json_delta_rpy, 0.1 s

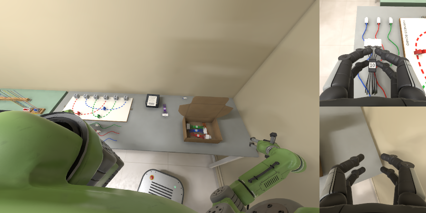R 508 -498 151, 63 -20 -75, -5 -97 22, 37, tips 18 -27 146, 18 27 147, -18 27 147, -18 -27 146. L 192 790 100, -16 62 -77, 97 25 0, 4, tips 18 12 143, 18 -9 143, -18 -16 146, -18 15 146. Base. Head 19 53. Camera 102 25 823, 57 19 -80, 32 -95 0

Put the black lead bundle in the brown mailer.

{"left": {"grip": 0.00, "thumb": {"thumb_x": 0.0, "thumb_y": 3.8, "thumb_z": 1.9}, "index": {"index_x": 0.0, "index_y": -4.4, "index_z": 4.4}, "middle": {"middle_x": 0.0, "middle_y": -3.3, "middle_z": 2.9}, "ring": {"ring_x": 0.0, "ring_y": 3.4, "ring_z": 3.0}}}
